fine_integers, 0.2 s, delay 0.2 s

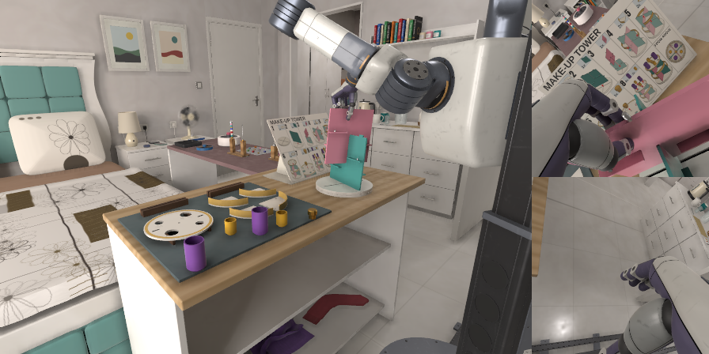R 370 -390 377, 0 0 -100, 100 0 0, 96, tips 15 -12 123, 21 106 124, 4 106 125, -13 107 122, -28 104 102. L 492 158 287, 4 -5 -100, -98 -20 -3, 1, tips 15 -37 124, 24 -53 125, 6 -53 125, -10 -43 56, -22 -41 51. Base. Camera -580 678 403, 94 -18 -29, -19 -98 -3
37029,-38972,37741,-22207,-22218,6,9600,1495,-1204,12306,2111,10565,12424,395,10632,12532,-1254,10668,12163,-2812,10436,10222,49153,15807,28702,24194,-19814,953,50,1490,-3739,12381,2374,-5264,12503,565,-5313,12468,-998,-4333,5572,-2176,-4140,5127,0,0,0

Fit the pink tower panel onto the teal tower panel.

37020,-39011,37739,-22205,-22221,3,9600,1492,-1201,12307,2112,10562,12425,393,10631,12533,-1256,10666,12164,-2813,10435,10223,49172,16109,26757,24074,-19891,1139,0,1682,-5026,11902,2175,-4469,12202,596,-4809,12240,-1010,-4355,5548,-2106,-4051,5212,-3,0,0
